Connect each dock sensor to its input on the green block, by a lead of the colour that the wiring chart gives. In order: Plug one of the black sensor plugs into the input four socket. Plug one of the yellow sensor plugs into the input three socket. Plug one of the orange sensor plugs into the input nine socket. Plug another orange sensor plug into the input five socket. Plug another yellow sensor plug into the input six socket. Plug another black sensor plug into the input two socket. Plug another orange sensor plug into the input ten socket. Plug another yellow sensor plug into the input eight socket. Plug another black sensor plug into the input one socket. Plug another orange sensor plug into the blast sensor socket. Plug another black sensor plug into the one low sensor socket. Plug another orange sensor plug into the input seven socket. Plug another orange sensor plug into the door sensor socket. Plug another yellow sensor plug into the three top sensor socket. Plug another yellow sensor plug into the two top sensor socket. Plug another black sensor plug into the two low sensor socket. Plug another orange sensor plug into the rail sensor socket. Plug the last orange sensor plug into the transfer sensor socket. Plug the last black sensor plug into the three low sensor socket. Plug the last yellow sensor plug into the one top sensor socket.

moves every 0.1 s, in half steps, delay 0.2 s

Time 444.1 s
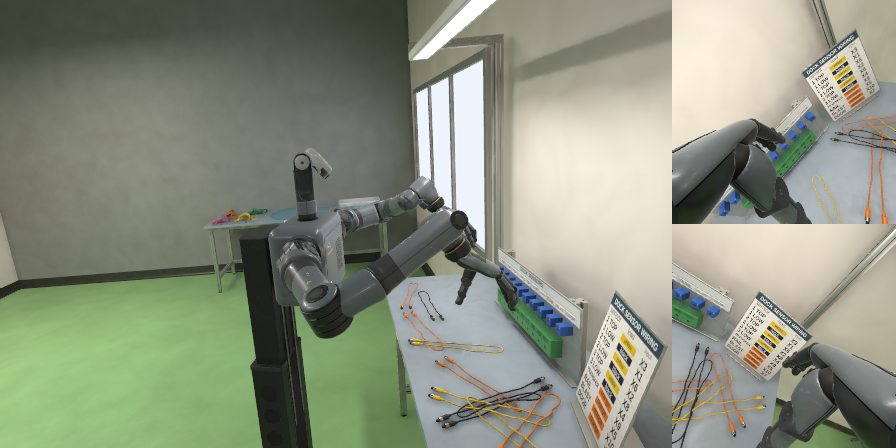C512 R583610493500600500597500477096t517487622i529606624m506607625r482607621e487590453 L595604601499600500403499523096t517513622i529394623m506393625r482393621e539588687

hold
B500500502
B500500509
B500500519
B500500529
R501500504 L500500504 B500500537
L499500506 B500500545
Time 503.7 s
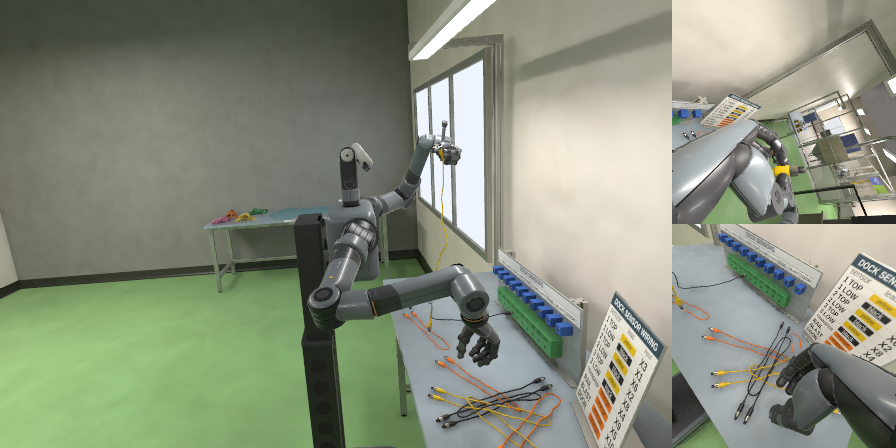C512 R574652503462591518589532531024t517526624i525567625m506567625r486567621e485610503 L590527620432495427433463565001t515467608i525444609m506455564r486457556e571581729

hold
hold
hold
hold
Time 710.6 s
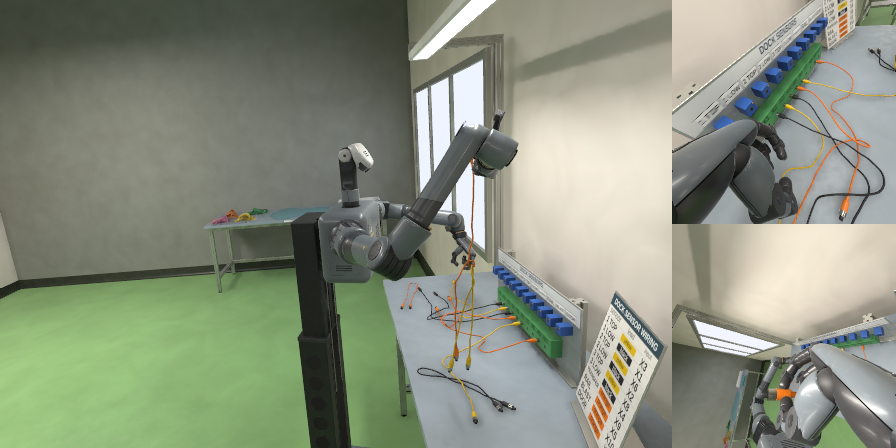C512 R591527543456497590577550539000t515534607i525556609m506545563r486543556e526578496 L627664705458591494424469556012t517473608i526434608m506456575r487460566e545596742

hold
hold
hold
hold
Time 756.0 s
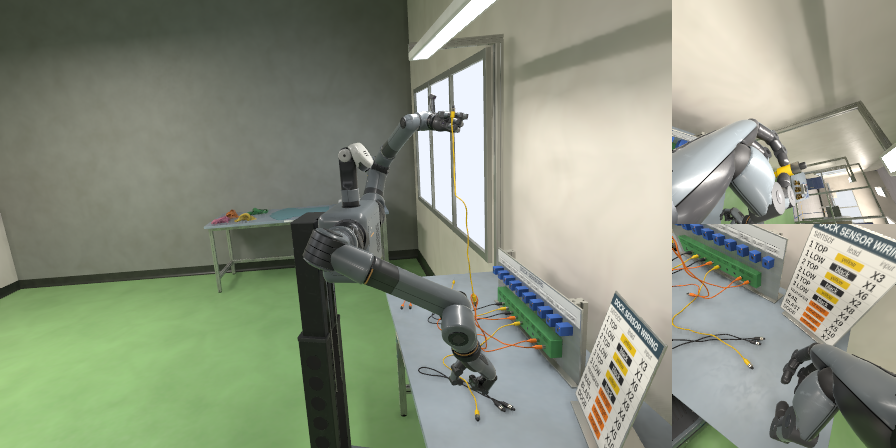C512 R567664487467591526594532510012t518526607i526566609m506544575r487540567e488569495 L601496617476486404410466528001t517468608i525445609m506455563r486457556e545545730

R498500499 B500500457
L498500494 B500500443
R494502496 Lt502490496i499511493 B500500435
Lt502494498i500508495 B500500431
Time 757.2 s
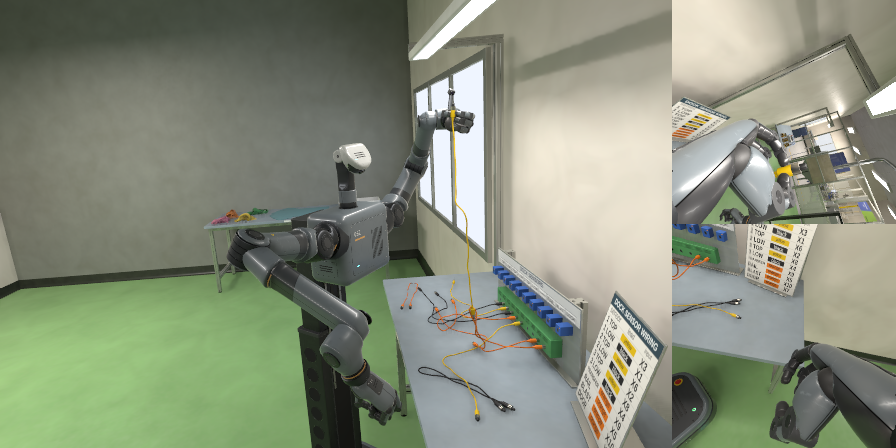C512 R506665469480591537590532471012t518526607i526566609m506544575r487540567e437569509 L590496575440486422429466561002t517468608i525445609m506455563r486457556e583545702

R501500502
hold
L496500498
hold
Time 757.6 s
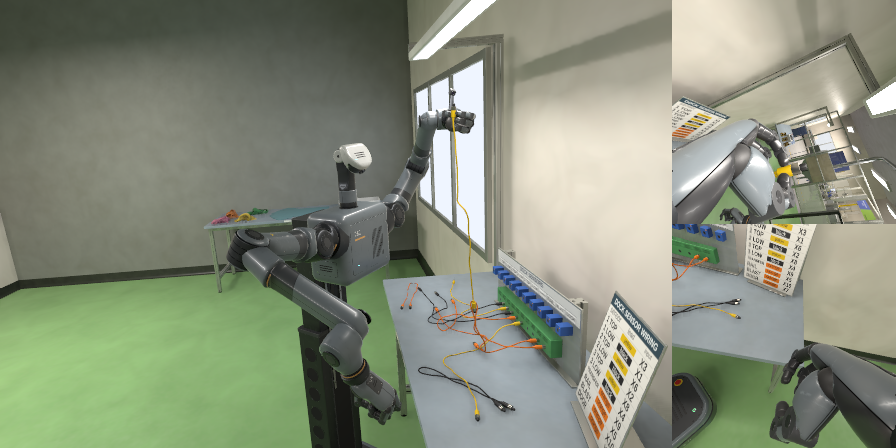C512 R507664470480591537590532471012t518526607i526566609m506544575r487540567e437569509 L591497575440486422429466561002t517468608i525445609m506455563r486457556e583545702

hold
hold
hold
hold
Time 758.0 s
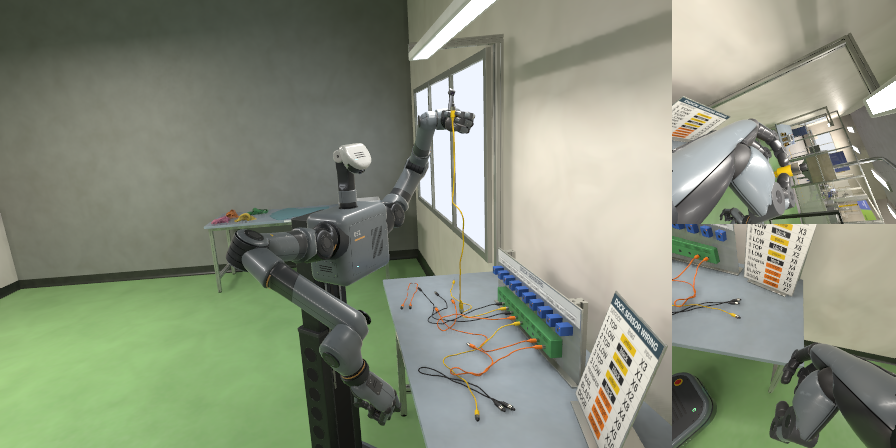C512 R507665469480591537590532472012t518526607i526566609m506544575r487540567e437569509 L590497575440486422428466561002t517468608i525445609m506455563r486457556e583545702

hold
hold
hold
hold
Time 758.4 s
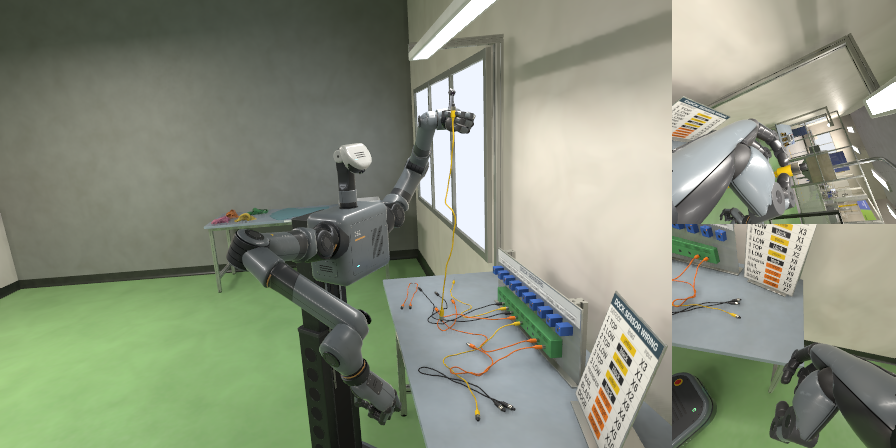C512 R507664470480591537590532472012t518526607i526566609m506544575r487540567e437569509 L590497575440486422429466561002t517468608i525445609m506455563r486457556e583545702

hold
hold
hold
hold
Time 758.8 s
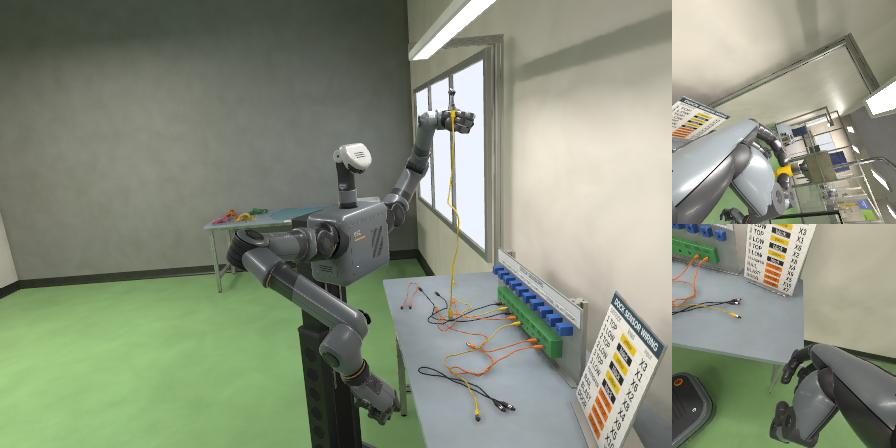C512 R507664470480591537590532472012t518526607i526566609m506544575r487540567e437569509 L590497575440486422429466561002t517468608i525445609m506455563r486457556e583545702

hold
hold
hold
hold
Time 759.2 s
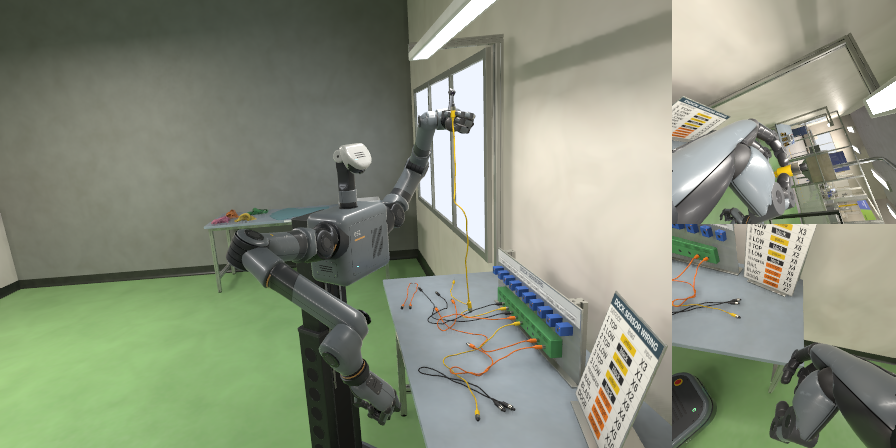C512 R507664470480591537590532472012t518526607i526566609m506544575r487540567e437569509 L590497575440486422429466561002t517468608i525445609m506455563r486457556e583545702

hold
hold
hold
hold
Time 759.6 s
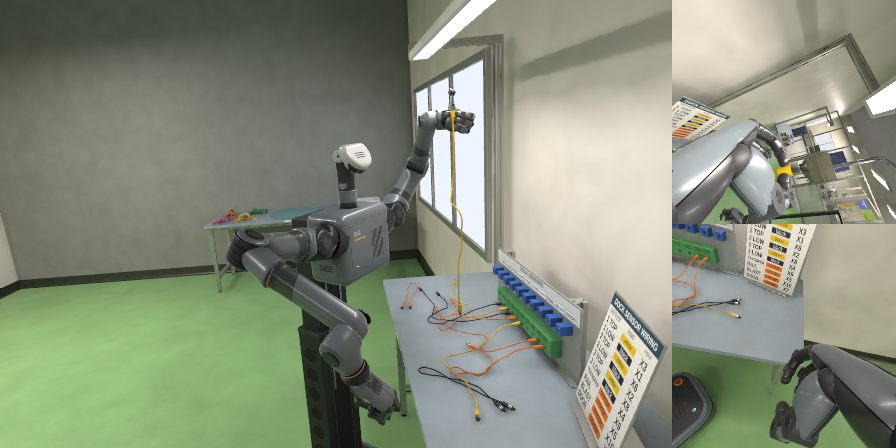C512 R507664470480591537590532472012t518526607i526566609m506544575r487540567e437569509 L590497575440486422429466561002t517468608i525445609m506455563r486457556e583545702

hold
hold
hold
hold
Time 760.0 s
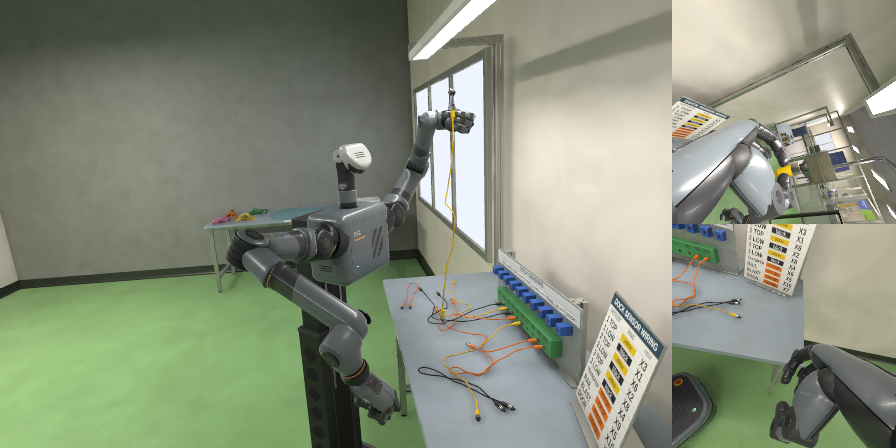C512 R507664470480591537590532472012t518526607i526566609m506544575r487540567e437569509 L590497575440486422429466561002t517468608i525445609m506455563r486457556e583545702

hold
hold
hold
hold
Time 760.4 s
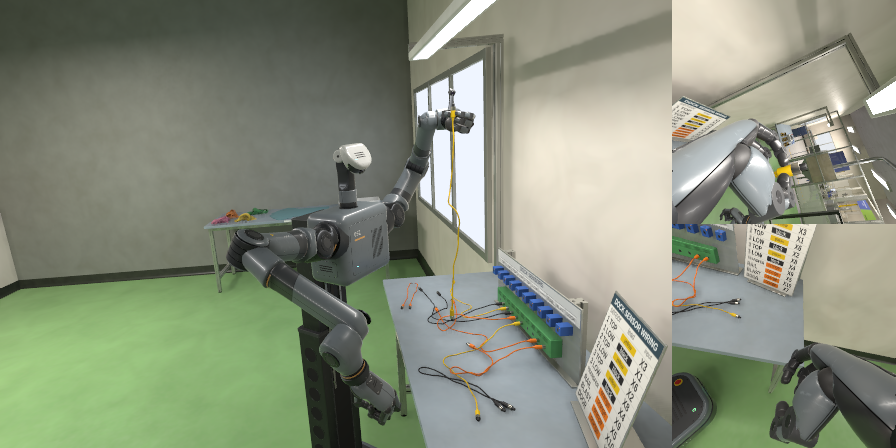C512 R507664470480591537590532472012t518526607i526566609m506544575r487540567e437569509 L590497575440486422429466561002t517468608i525445609m506455563r486457556e583545702

hold
hold
hold
hold
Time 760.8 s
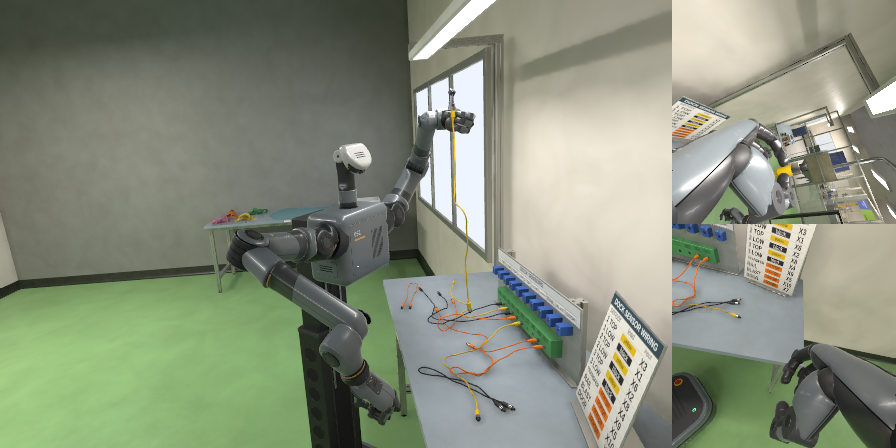C512 R507664470480591537590532472012t518526607i526566609m506544575r487540567e437569509 L590497575440486422429466561002t517468608i525445609m506455563r486457556e583545702

hold
B500500497
B500500488
B500500475
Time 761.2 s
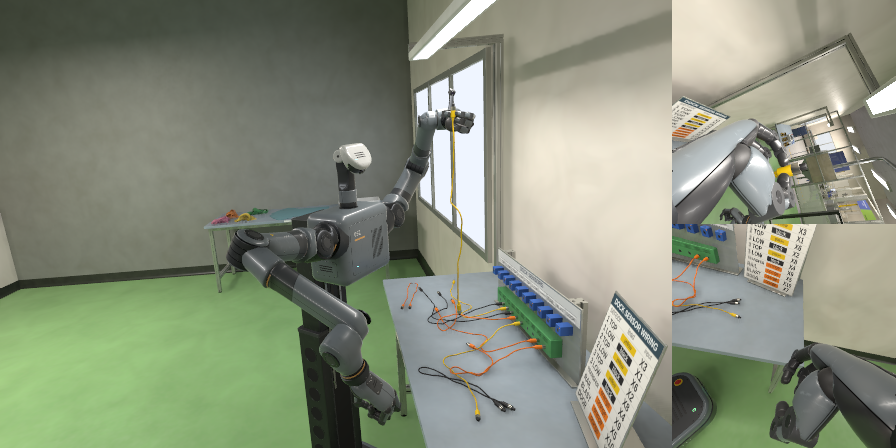C512 R507664470480591537590532472012t518526607i526566609m506544575r487540567e437569509 L590497575440486422429466561002t517468608i525445609m506455563r486457556e583545702

R497500500 B500500461
L496500495 B500500451
R496502498 B500500442
B500500435
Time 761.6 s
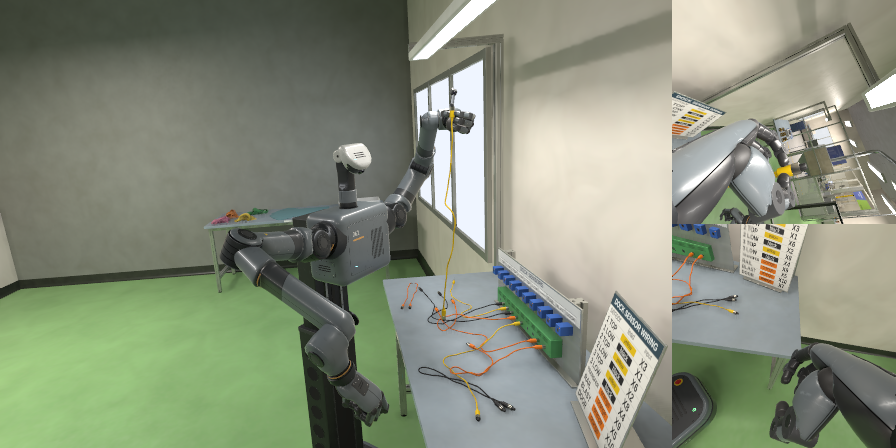C512 R497664469482591538588532466012t518526607i526566609m506544575r487540567e430569513 L587497570435486426433466566002t517468608i525445609m506455563r486457556e588545696

R497500500 L497498500 B500500429
B500500425
B500500423
B500500423
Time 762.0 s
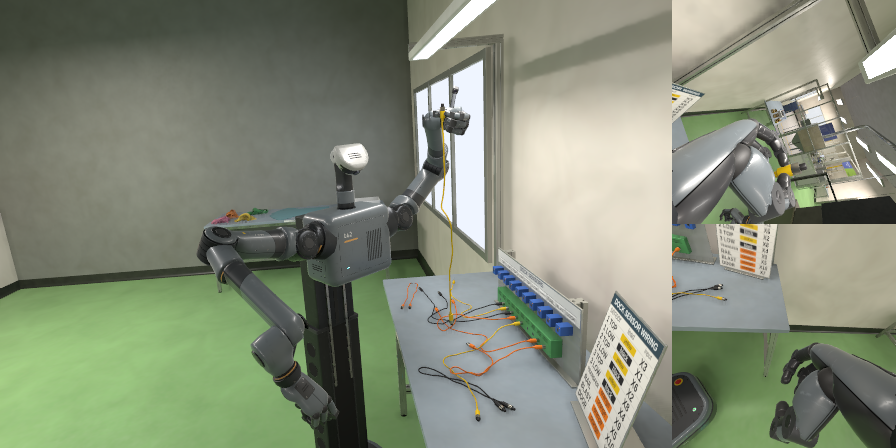C512 R468665472490591541580532450012t518526607i526566609m506544575r487540567e410569527 L575497553422486439446466577002t517468608i525445609m506455563r486457556e600545677

B500500424
B500500429
B500500435
B500500443
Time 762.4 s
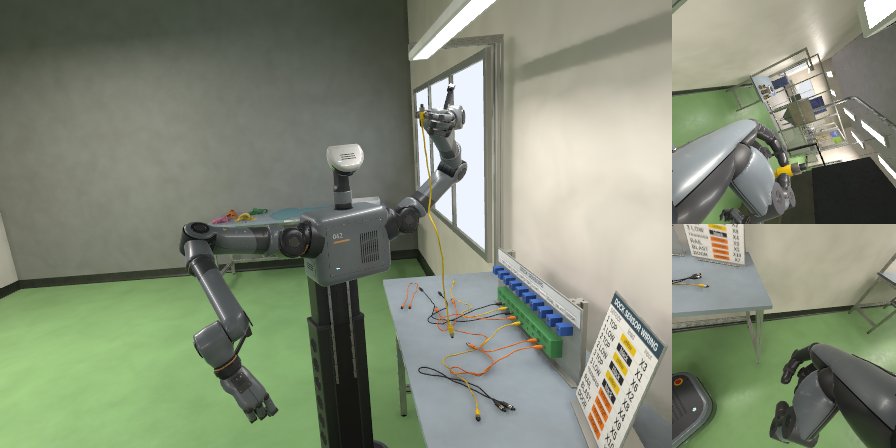C512 R433665482500591542567532432012t518526607i526566609m506544575r487540567e390569550 L556496536410486459466466588002t517468608i525445609m506455563r486457556e609545652

B500500452
B500500464
R504500501 L504500501 B500500476
R504500499 B500500488
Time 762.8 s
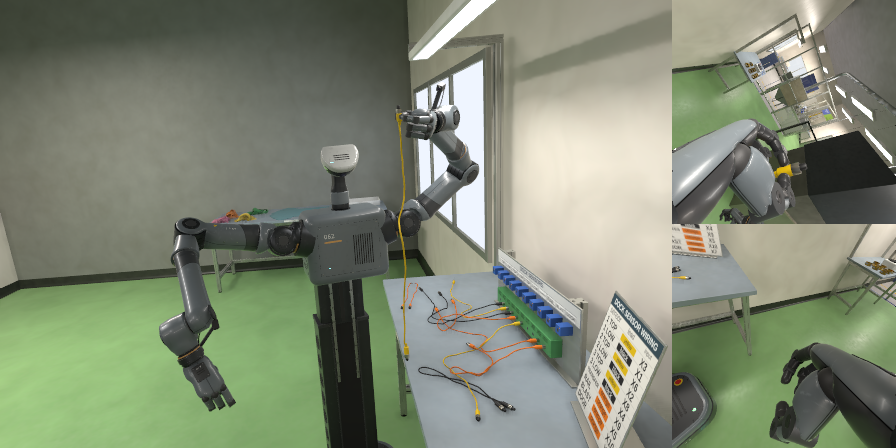C512 R409665496507591542554532422012t518526607i526566609m506544575r487540567e379569569 L540496527404486476482466592002t517468608i525445609m506455563r486457556e613545631

R504498499 L506500501
hold
hold
R500500500
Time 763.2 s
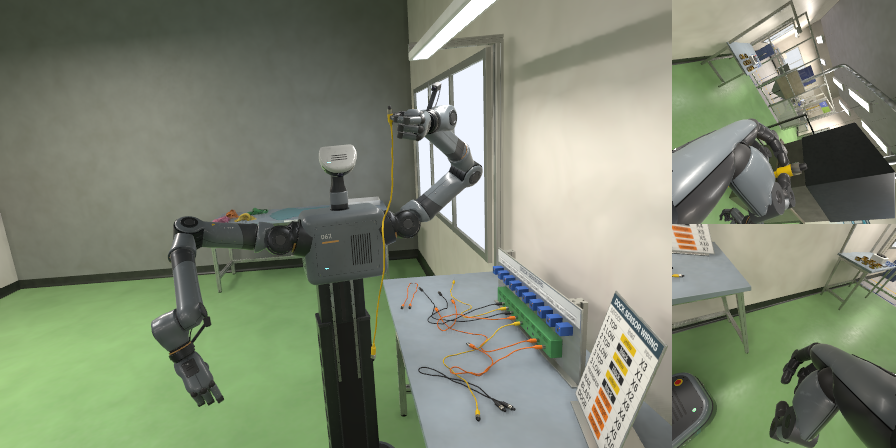C512 R404665500509591541550532419012t518526607i526566609m506544575r487540567e377569575 L535496525403486480486466593002t517468608i525445609m506455563r486457556e613545626

hold
hold
hold
hold
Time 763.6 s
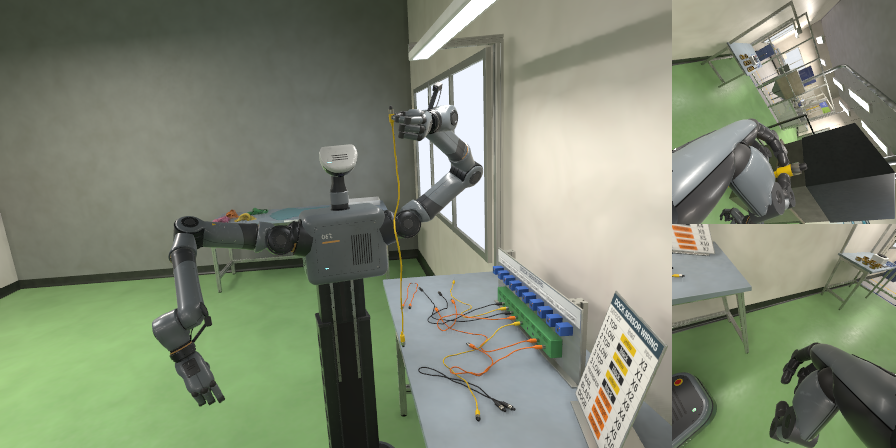C512 R404664500509591541550532419012t518526607i526566609m506544575r487540567e377569575 L536497525403486480486466593002t517468608i525445609m506455563r486457556e613545626

hold
hold
hold
hold
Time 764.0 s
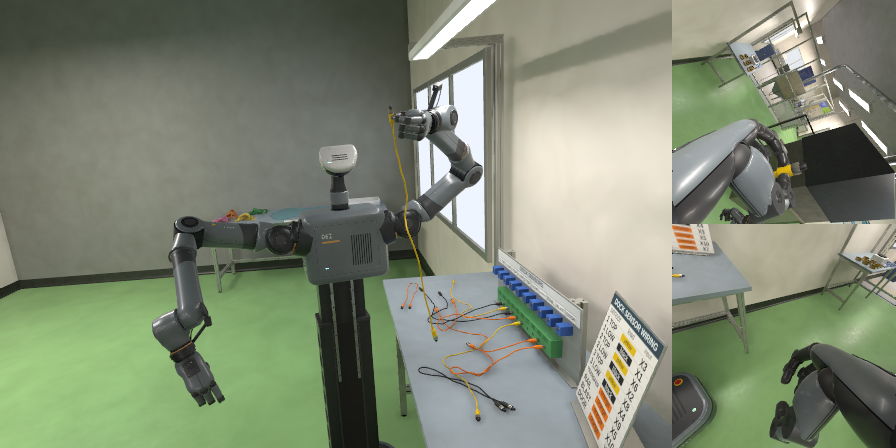C512 R404664500509591541550532419012t518526607i526566609m506544575r487540567e377569575 L536497525403486480486466593002t517468608i525445609m506455563r486457556e613545626

hold
hold
hold
hold
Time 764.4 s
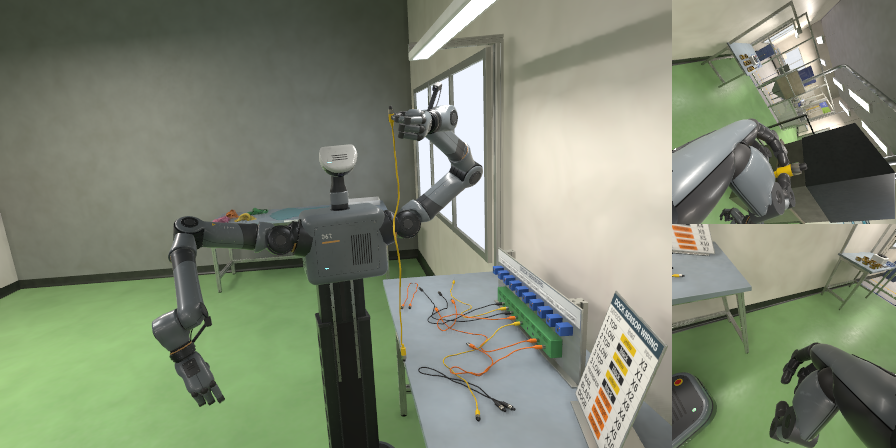C512 R404665500509591541550532419012t518526607i526566609m506544575r487540567e377569575 L536497525403486480486466593002t517468608i525445609m506455563r486457556e613545626

hold
hold
hold
hold
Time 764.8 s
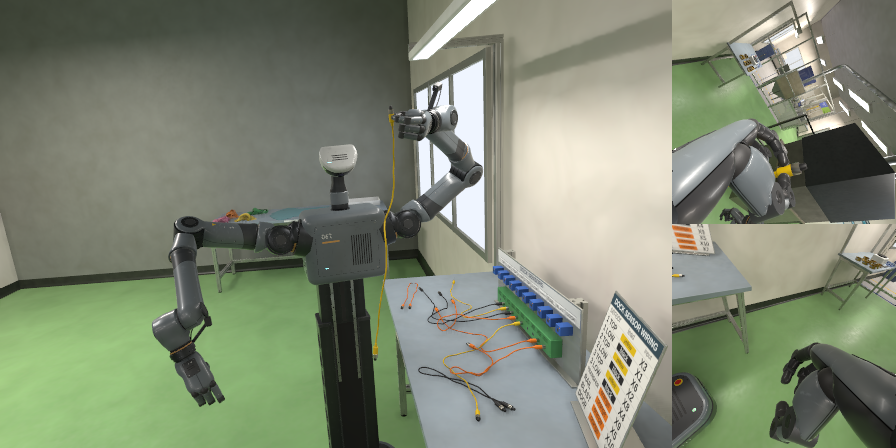C512 R404664500509591541550532419012t518526607i526566609m506544575r487540567e377569575 L536497525403486480486466593002t517468608i525445609m506455563r486457556e613545626

hold
hold
hold
hold
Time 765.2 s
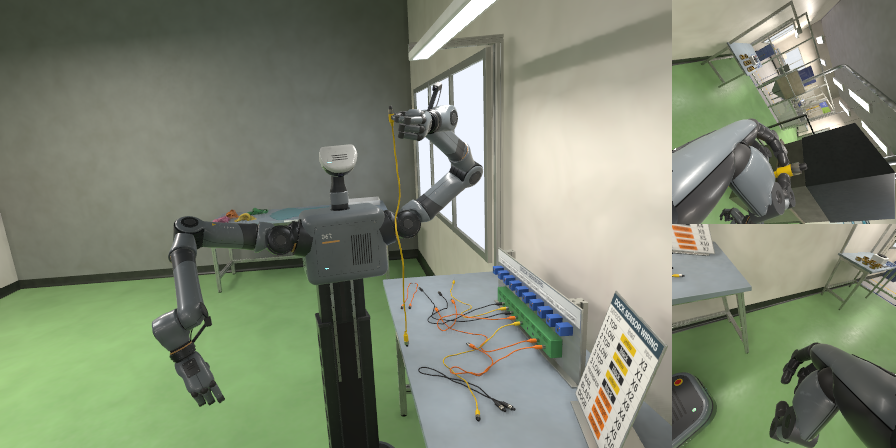C512 R404665500509591541550532419012t518526607i526566609m506544575r487540567e377569575 L536497525403486480486466593002t517468608i525445609m506455563r486457556e613545626

hold
hold
hold
hold
